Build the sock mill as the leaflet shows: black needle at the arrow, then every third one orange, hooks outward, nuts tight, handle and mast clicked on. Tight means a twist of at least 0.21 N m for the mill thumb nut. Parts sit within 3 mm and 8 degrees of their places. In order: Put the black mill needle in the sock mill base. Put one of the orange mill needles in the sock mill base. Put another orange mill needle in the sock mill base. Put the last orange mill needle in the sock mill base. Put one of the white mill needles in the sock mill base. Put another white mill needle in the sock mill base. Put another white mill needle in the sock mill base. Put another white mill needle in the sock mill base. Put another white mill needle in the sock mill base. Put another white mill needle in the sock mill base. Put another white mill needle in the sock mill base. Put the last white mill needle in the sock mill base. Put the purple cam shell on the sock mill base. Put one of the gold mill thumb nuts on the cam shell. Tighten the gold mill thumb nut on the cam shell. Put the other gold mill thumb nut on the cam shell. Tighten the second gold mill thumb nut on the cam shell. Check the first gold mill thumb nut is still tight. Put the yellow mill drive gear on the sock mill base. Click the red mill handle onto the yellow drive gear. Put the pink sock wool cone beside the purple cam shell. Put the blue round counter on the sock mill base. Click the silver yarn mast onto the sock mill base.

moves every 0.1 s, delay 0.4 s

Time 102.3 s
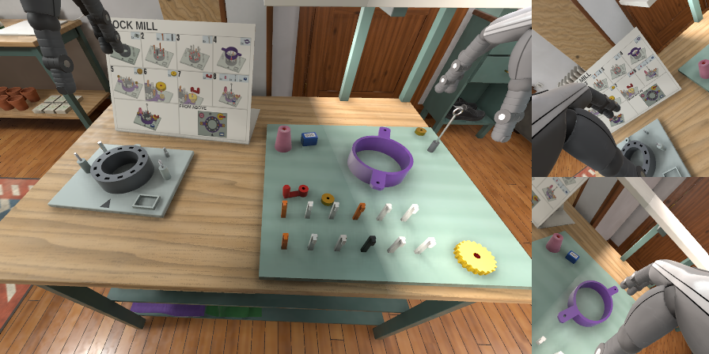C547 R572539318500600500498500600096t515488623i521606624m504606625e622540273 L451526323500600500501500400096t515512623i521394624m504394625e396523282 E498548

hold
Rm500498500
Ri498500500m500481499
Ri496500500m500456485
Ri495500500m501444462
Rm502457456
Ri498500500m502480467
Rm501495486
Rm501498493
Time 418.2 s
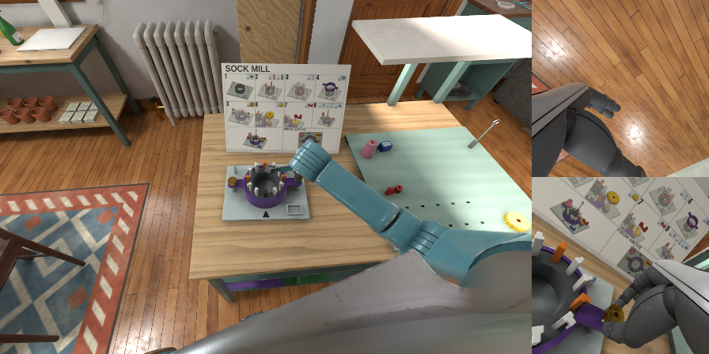C555 R524640351500600500522500598011t515529624i516565625m506545563e576605281 L440697124516524404518404479096t515512623i521394624m504394625e444591155 E479554

R499505500
R500504500
hold
hold
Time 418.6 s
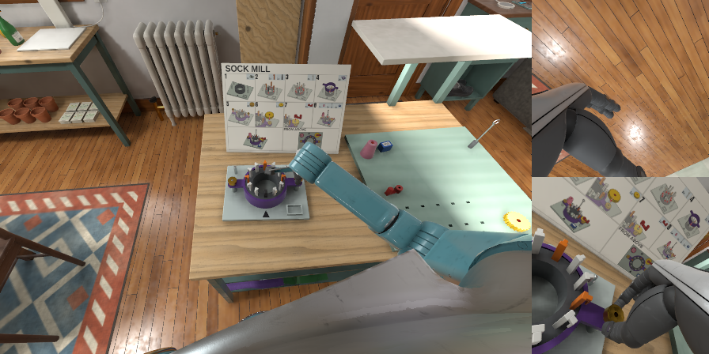C555 R524642351500600500522500598011t515529624i516565625m506545563e576605281 L440697124516524404518404479096t515512623i521394624m504394625e444591155 E479554

Rt501508498i501493498m500500501
Rt500499500i500501500m500500502
Rt500495500i500505500m500500503
Rt496496500i504504500
Rt490500500i510501500m500500502
Rt485505500i514496500m500500502
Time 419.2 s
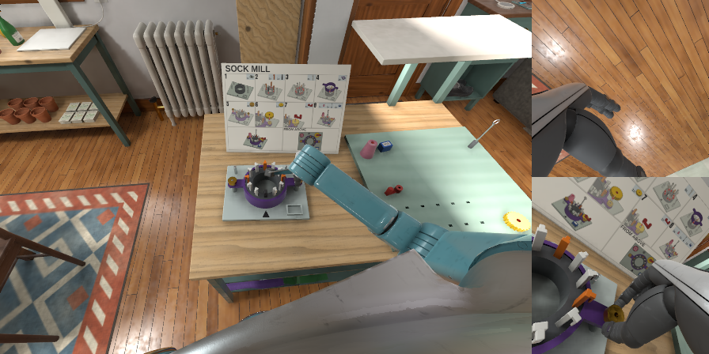C555 R524643351500600500522500598011t515529624i515565625m506545563e576605280 L439697124516524404518404479096t515512623i521394624m504394625e444591155 E479554

Rt486508500i513493500
Rt493508500i506492500m500500502
Rt501509500i499491499
Rt507510499i494490498
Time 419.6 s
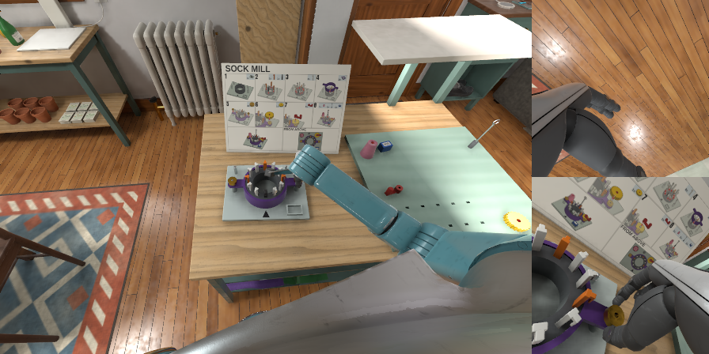C555 R524644351500600500522500598016t509525624i522568625m506545566e576605280 L440697124516524404518404479096t515512623i521394624m504394625e444591155 E479554

Rt510507500m500500501
Ri496494498
Rt509505499i496495498
Rt510505499i495495498
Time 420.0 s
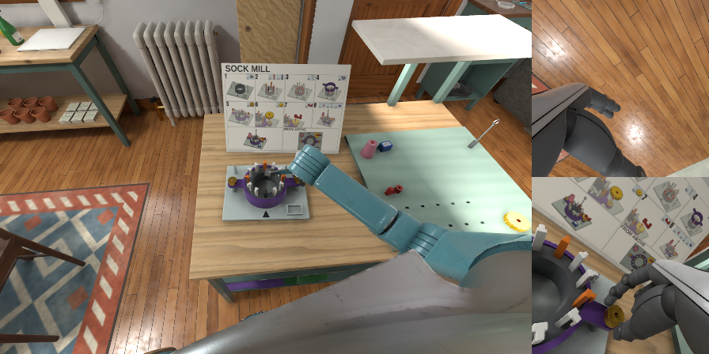C555 R524644351500600500522500598003t500534625i530559625m506545568e576605280 L439697124516524404518404479096t515512623i521394624m504394625e444591155 E479554

Rt511505498i494495497
Rt512506498i493495497
Rt512507497i493494497m500500501
Rt512508498i494493498
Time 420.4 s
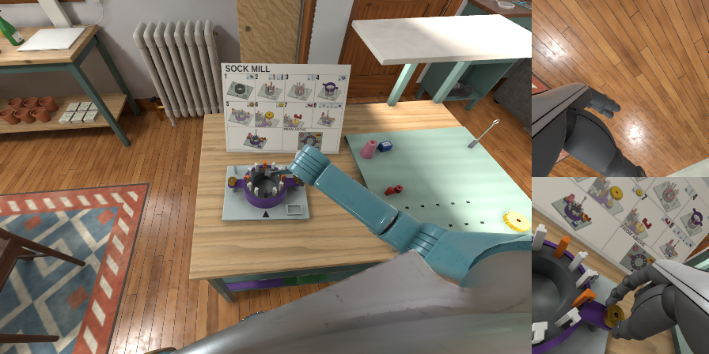C555 R524643351500600500522500598004t502533625i527560625m506545569e576605280 L439697124516524404518404479096t515512623i521394624m504394625e444591155 E479554

Ri495492498
Rt506501500i496500500
Rt504499500i498502500
Rt503497500i499504500
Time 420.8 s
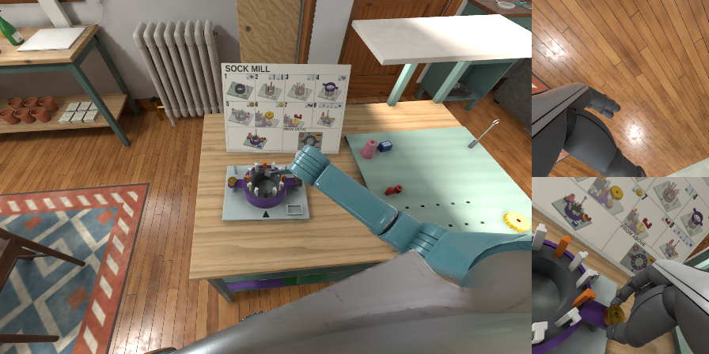C555 R524644351500600500522500598011t509529624i520564625m506545569e576605280 L439697124516524404518404479096t515512623i521394624m504394625e444591155 E479554

Rt499497499i501504499
Rt492499499i507502499
Rt486503500i513497500
Rt484507500i515493500
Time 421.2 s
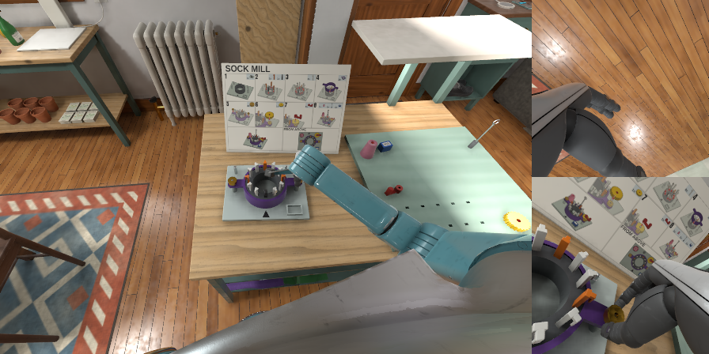C555 R524643351500600500522500598014t516527625i515566625m506545570e576605280 L439697124516524404518404479096t515512623i521394624m504394625e444591155 E479554

Rt489508500i510492500
Rt498509499i503492499
Rt505510499i496491498
Rt508510499i494490498
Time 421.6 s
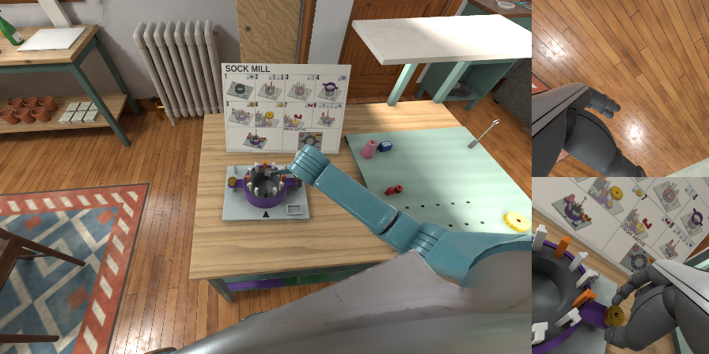C555 R524643351500600500522500598015t506526625i524567625m506545570e576605280 L439697124516524404518404479096t515512623i521394624m504394625e444591155 E479554

Rt508506500i495493499
Rt509506500i496494499
Rt509506499i495495498
Rt511505498i494495497
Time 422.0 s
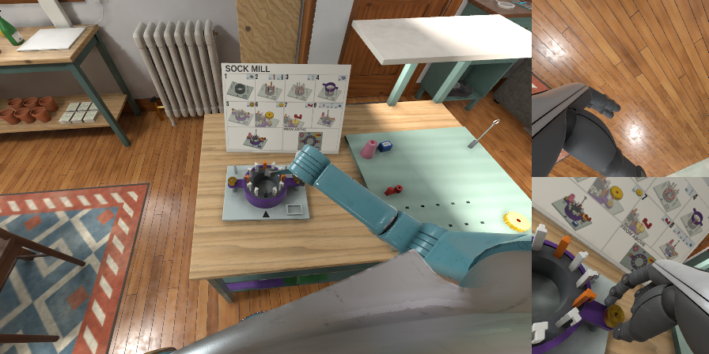C555 R524644351500600500522500598003t501534624i530559624m506545570e576605280 L439697124516524404518404479096t515512623i521394624m504394625e444591155 E479554

Rt512506498i493495497
Rt512507498i493494497
Rt512508498i493493498
Rt511510498
hold
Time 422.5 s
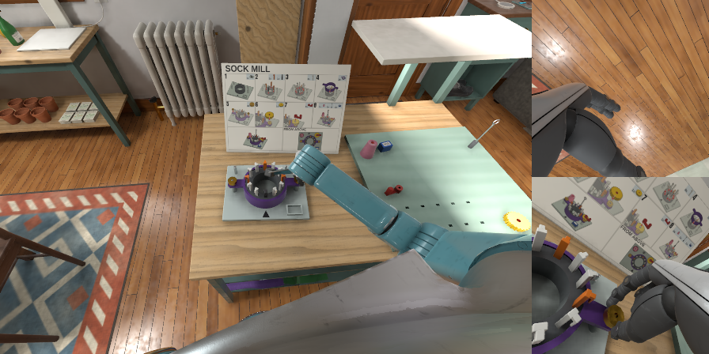C555 R524643351500600501522500598006t503532624i526561625m506545570e576605280 L439697124516524404518404479096t515512623i521394624m504394625e444591155 E479554

Rt505500499i498501499
Rt504497499i499504499
Rt503497499i499504499
Rt496498500i504503500
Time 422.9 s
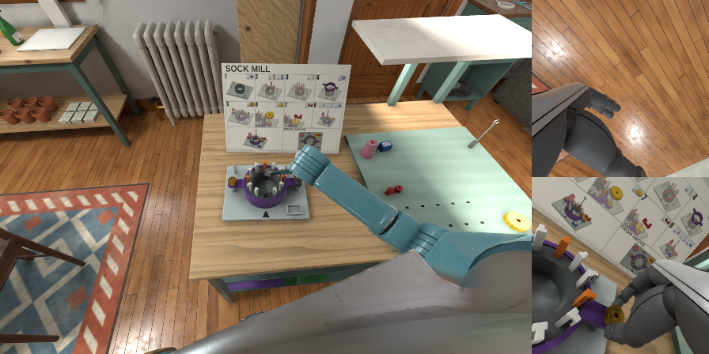C555 R524643351500600500522500598012t512528625i517565626m506545570e576605280 L439697124516524404518404479096t515512623i521394624m504394625e444591155 E479554

Rt488501500i510499500
Rt483506500i515494500
Rt485508500i513492500
Rt494509500i506492500
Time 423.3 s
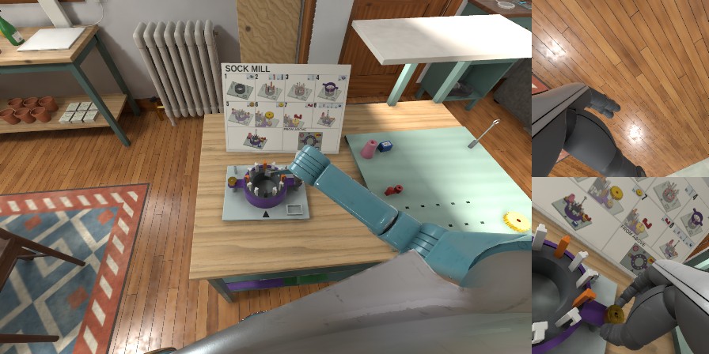C555 R524644351500600500522500598016t517525624i515568625m506545570e576605280 L439697124516524404518404479096t515512623i521394624m504394625e444591155 E479554

Rt503510500i498491499
Rt508511499i494490498
Rt509507499
Rt509506499i495494498
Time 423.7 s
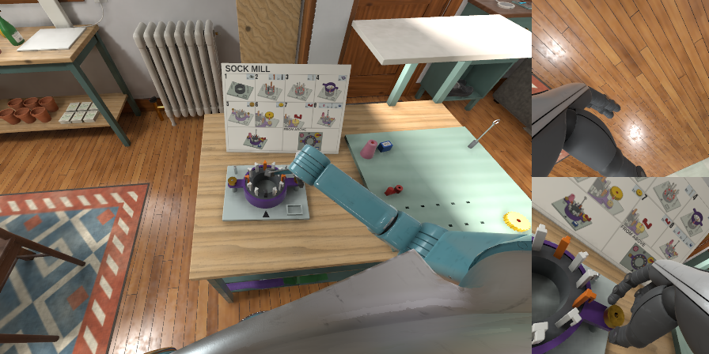C555 R524644351500600500522500598011t501528625i530564625m506545570e576605280 L439697124516524404518404479096t515512623i521394624m504394625e444591155 E479554

Rt510506499
Rt510506499i494494497
Rt511506498i493495497
Rt512507498i492494497
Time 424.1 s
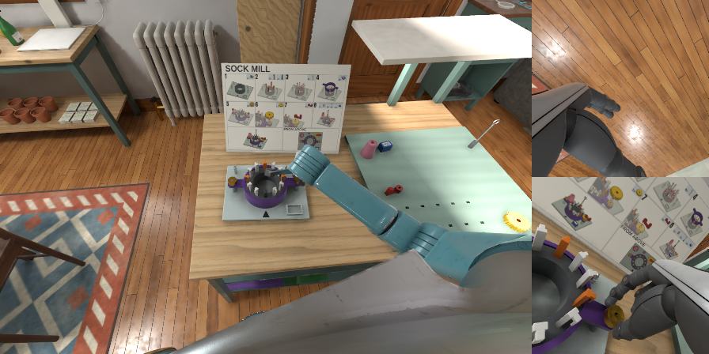C555 R524643351500600500522500598003t501534624i529559625m506545570e576605280 L439697124516524404518404479096t515512623i521394624m504394625e444591155 E479554

Rt513508498i493493497
Rt512509498i495492498
Rt510510497
Rt505501499i498500500
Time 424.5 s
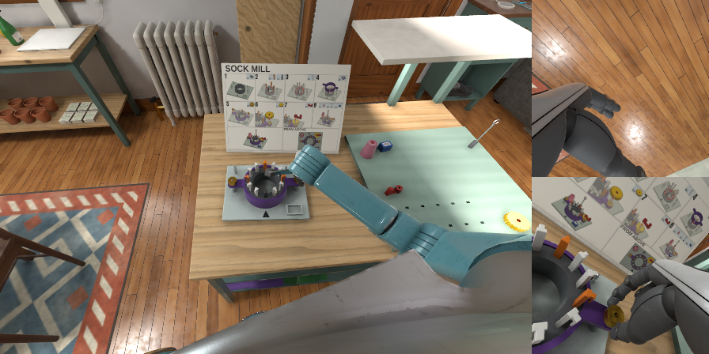C555 R524644351500600500522500598007t504531624i525562625m506545570e576605280 L439697124516524404518404479096t515512623i521394624m504394625e444591155 E479554

Rt503498499i498503499
R499500500t502496500i498504500
Rt498497500i501503500
Rt491500500i508501500
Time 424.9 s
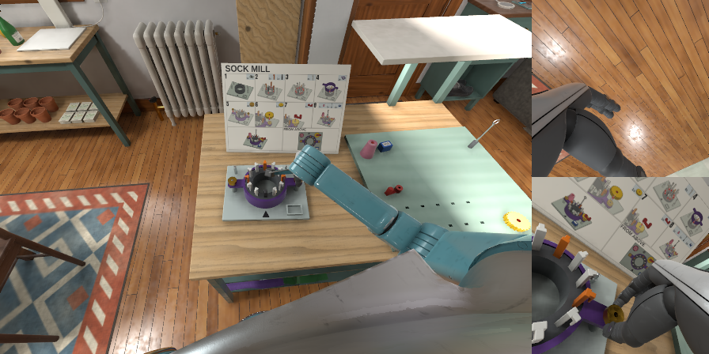C555 R524644351500600500522500598012t514528625i516565626m506545570e576605280 L439697124516524404518404479096t515512623i521394624m504394625e444591155 E479554

Rt485504500i514496500
Rt484508500i515493500
Rt491509500i509492500
Rt499510500i501491499
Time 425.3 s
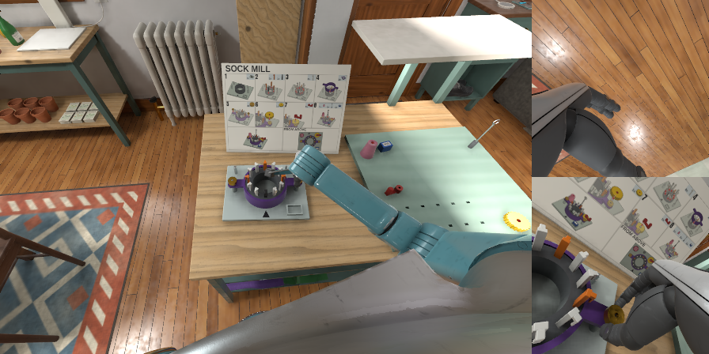C555 R524644351500600501522500598017t516525624i515568625m506545570e576605280 L440697124516524404518404479096t515512623i521394624m504394625e444591155 E479554

Rt506510499i495490498
Rt508509499i494490498
Rt509506499i496494498
Ri496495498
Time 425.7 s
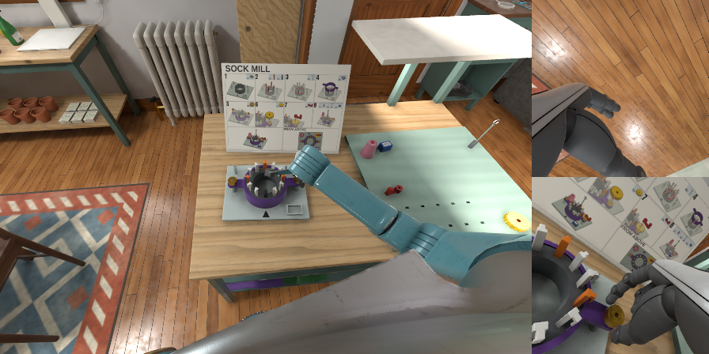C555 R524644351500600500522500598008t499530625i531563626m506545570e576605280 L440697124516524404518404479096t515512623i521394624m504394625e444591155 E479554

Rt510505499i495495497
Rt510505498i493495497
Rt511505498i493495497
Rt512506498i493494498
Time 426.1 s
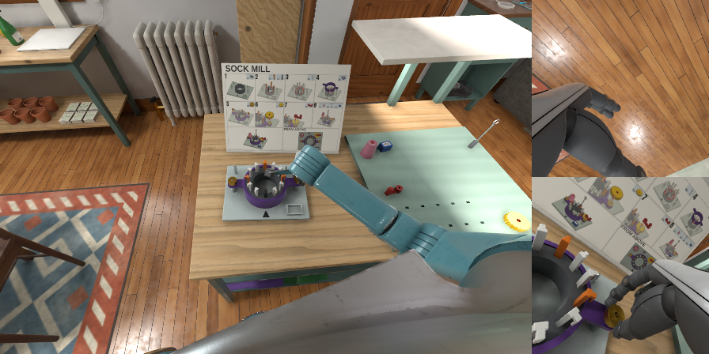C555 R524644351500600500522500598002t501535624i529559626m506545570e576605280 L439697124516524404518404479096t515512623i521394624m504394625e444591155 E479554

Rt511508498i494493498
Rt510509498i495492498
hold
Rt504499500i498502500
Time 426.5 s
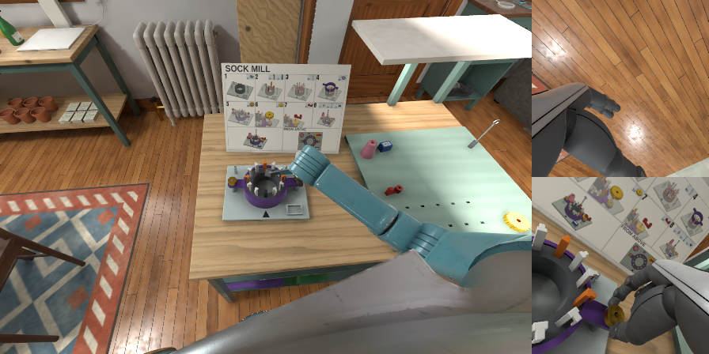C555 R524644351500600500522500598008t506531624i523562625m506545570e576605280 L439697124516524404518404479096t515512623i521394624m504394625e444591155 E479554

Rt503496499i499505499
Rt501496499
Rt494498500i506502500
Rt486502500i512498500
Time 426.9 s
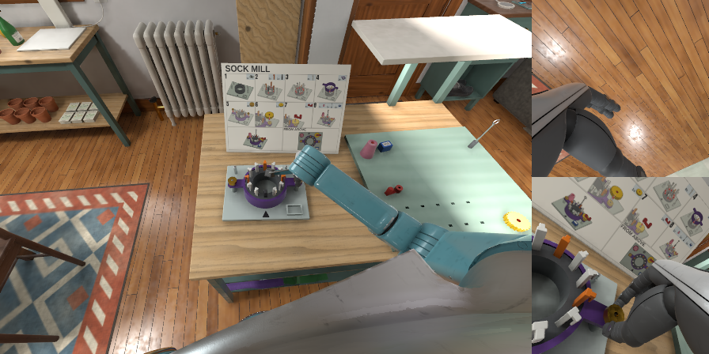C555 R524644350500600500522500598011t515529625i516565626m506545570e576605280 L439697124516524404518404479096t515512623i521394624m504394625e444591155 E479554

Rt483506500i515494500
Rt487508500i511492500
Rt496509500i504492500
Rt504510500i497491499
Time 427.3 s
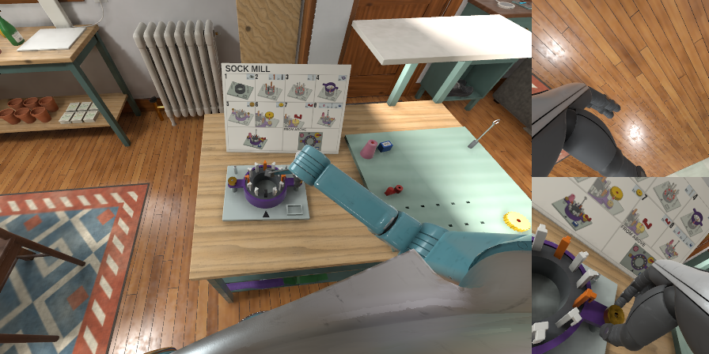C555 R524644351500600501522500598017t516525624i516569625m506545570e576605280 L440697124516524404518404479096t515512623i521394624m504394625e444591155 E479554

Rt508511499i494490498
Rt508506499i495493498
Rt508505499i496494498
Rt509505499i495495497
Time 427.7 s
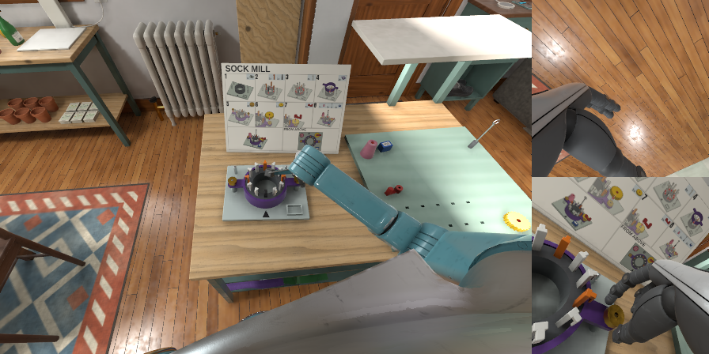C555 R524644351500600500522500598007t499532625i531562625m506545570e576605280 L440697124516524404518404479096t515512623i521394624m504394625e444591155 E479554

Rt510505499i494495497
Rt511505498i493495497
Rt512506498i494494498
Rt512507498i494493498
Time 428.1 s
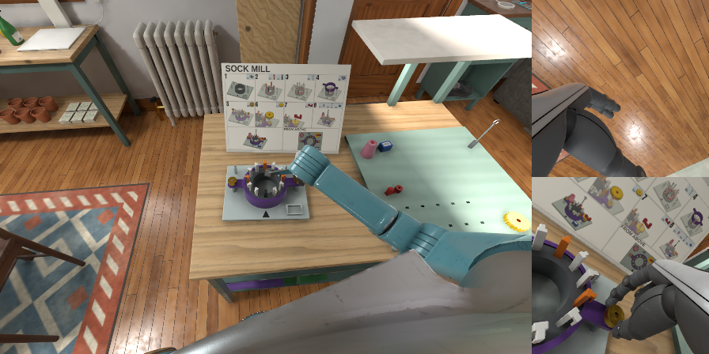C555 R524644351500600500522500598003t502534624i528559625m506545570e576605280 L440697124516524404518404479096t515512623i521394624m504394625e444591155 E479554

Rt511509498i495492498
Rt509510497
Rt505500499i497501499
Rt503497499i498503499
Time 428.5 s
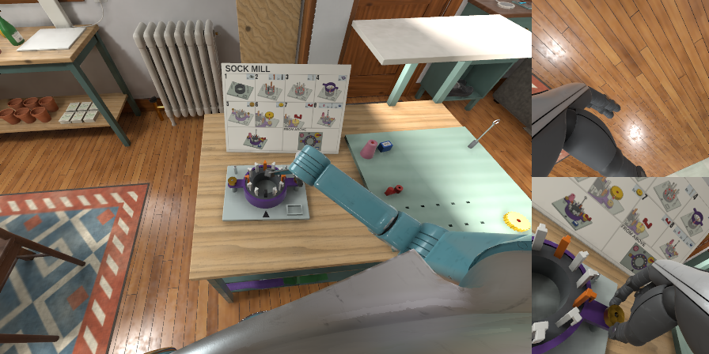C555 R524644351500600500522500598009t507530624i522563625m506545570e576605280 L440697124516524404518404479096t515512623i521394624m504394625e444591155 E479554

Rt502496500i499504500
Rt497497500i503503500
Rt490500500i510500500
Rt484505500i515496500
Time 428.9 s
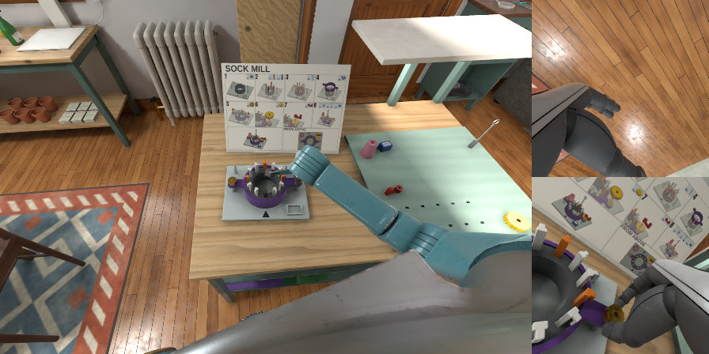C555 R524644351500600500522500598012t515528625i515565626m506545570e576605280 L439697124516524404518404479096t515512623i521394624m504394625e444591155 E479554

Rt484508500i514493500
Rt492509500i507492500
Rt501510500i499491499
Rt507511499i494490498
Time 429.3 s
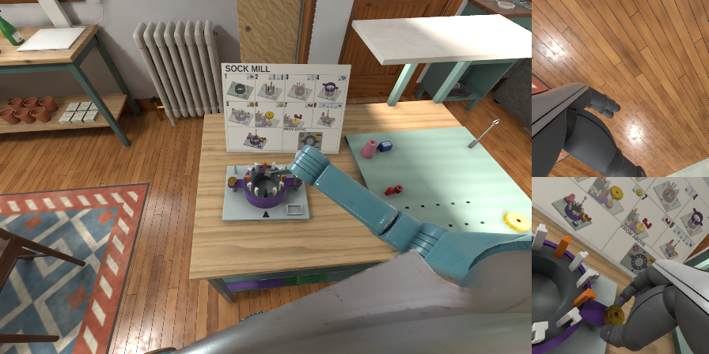C555 R524644351500600500522500598017t513524624i518569625m506545570e576605280 L440697124516524404518404479096t515512623i521394624m504394625e444591155 E479554

Rt509507500
hold
Rt509505499i496494498
Rt510505498i495494497
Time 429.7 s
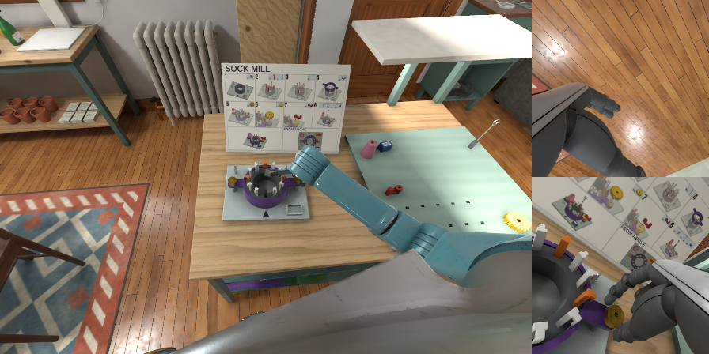C555 R524644351500600500522500598004t499533625i531560625m506545570e576605280 L439697124516524404518404479096t515512623i521394624m504394625e444591155 E479554

Rt511505498i493495497
Rt512506498i493495497
Rt512507498i493494497
Rt512508498i494492498
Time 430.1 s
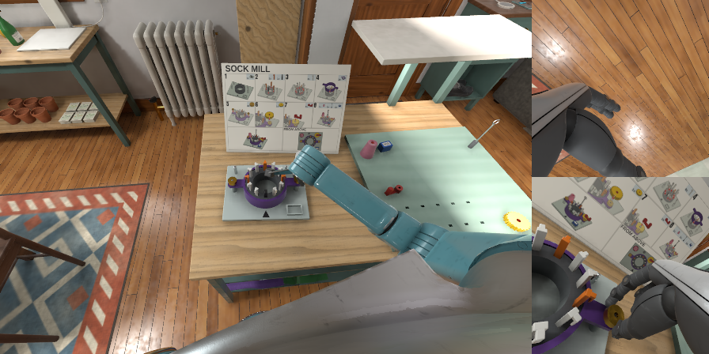C555 R524644351500600500522500598003t502534625i528560625m506545570e576605280 L439697124516524404518404479096t515512623i521394624m504394625e444591155 E479554

Ri495491498
Rt506501500i496500500
Rt504499499i498502499
Rt503497499i499504499
